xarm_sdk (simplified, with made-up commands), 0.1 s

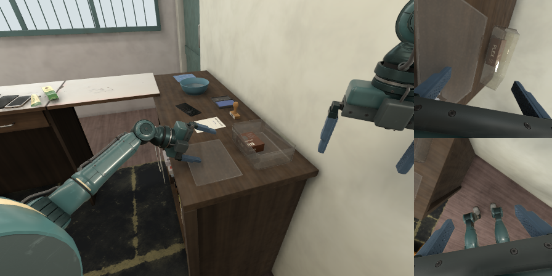R 477 -76 251, 0 0 -100, 0 -100 0, 110. L 594 297 67, 64 -63 -45, 32 -31 89, 109. Camera 107 39 476, 74 38 -56, 45 -89 0
right.set_servo_cartesian([477.0, -75.8, 251.5, -179.9, -0.1, 0.0])
right.set_gripper_position(850)
left.set_servo_cartesian([593.7, 296.9, 67.4, 116.6, -0.1, 45.6])
left.set_gripper_position(844)

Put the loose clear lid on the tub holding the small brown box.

right.set_servo_cartesian([477.7, -75.2, 251.1, -180.0, 0.0, 0.0])
left.set_servo_cartesian([571.9, 317.4, 61.1, 117.4, 0.2, 45.5])
left.set_gripper_position(850)
